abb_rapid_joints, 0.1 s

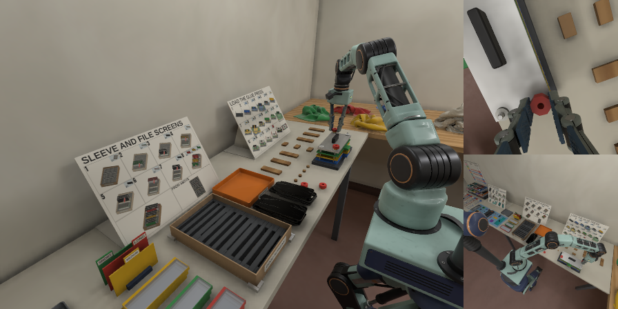R joints 49 46 -17 63 13 73 -150, 362 -528 933, 1 -1 -100, 100 -9 1, 25. Torso joints 280. Base. Camera 81 680 1360, 55 -71 -44, -80 -59 -5
MoveAbsJ [49.1,45.7,-16.7,62.9,12.7,72.6,-149.6], vmax, fine, tool0;
g_MoveTo 25.2;
Set_torso [280.0];
Set_base [0.0,0.0,0.0];

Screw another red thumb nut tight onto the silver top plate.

MoveAbsJ [45.4,47.0,-24.3,62.5,18.6,73.8,-125.2], vmax, fine, tool0;
g_MoveTo 19.5;
Set_base [0.0,0.1,0.0];
